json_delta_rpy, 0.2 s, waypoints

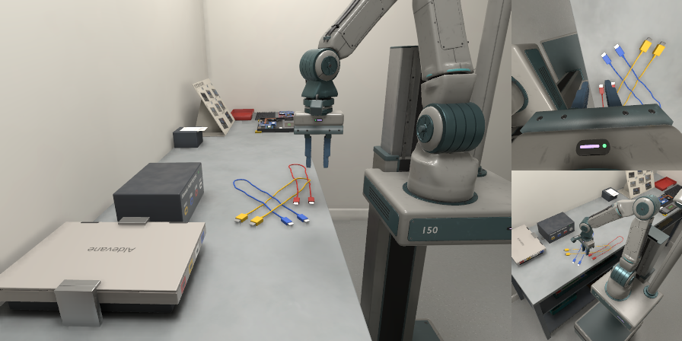R 61 -303 146, 1 1 -100, -12 -99 -1, 30. Base. Camera 841 -433 398, -94 -2 -33, -1 100 -3

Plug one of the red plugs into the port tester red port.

{"arm": {"position": {"x": -46.5, "y": -20.9, "z": -28.1}, "rotation": {"roll": 0.0, "pitch": 0.0, "yaw": -1.0}}}
